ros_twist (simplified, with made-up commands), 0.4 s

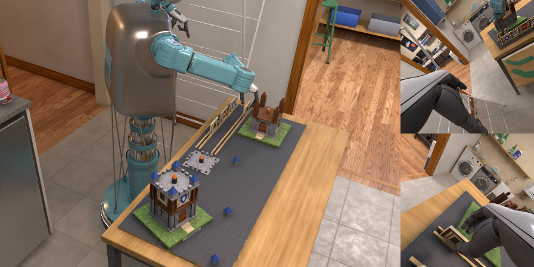R 491 -125 79, 0 0 -100, 70 -71 0, 30, tips 15 24 125, 24 69 125, 7 69 125. L 288 392 234, 0 0 -100, -92 39 0, 64, tips 15 8 124, 15 -100 126, 6 -43 74. Base. Camera -339 -1626 1059, 30 76 -57, 94 -32 7

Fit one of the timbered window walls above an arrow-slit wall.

right_twist: {linear: {x: 0.000, y: 0.001, z: -0.020}, angular: {x: 0.00, y: 0.00, z: 0.00}}
right_gripper: {position: 0.030}
right_thumb: {thumb_x: 0.000, thumb_y: 0.000, thumb_z: 0.000}
right_index: {index_x: 0.000, index_y: 0.000, index_z: 0.000}
right_middle: {middle_x: 0.000, middle_y: 0.000, middle_z: 0.000}
left_twist: {linear: {x: 0.000, y: 0.000, z: 0.000}, angular: {x: 0.00, y: 0.00, z: 0.00}}
left_gripper: {position: 0.064}
left_thumb: {thumb_x: 0.000, thumb_y: 0.000, thumb_z: 0.000}
left_index: {index_x: 0.000, index_y: 0.000, index_z: 0.000}
left_middle: {middle_x: 0.000, middle_y: 0.000, middle_z: 0.000}
cmd_vel: {linear: {x: 0.000, y: 0.000}, angular: {z: 0.000}}
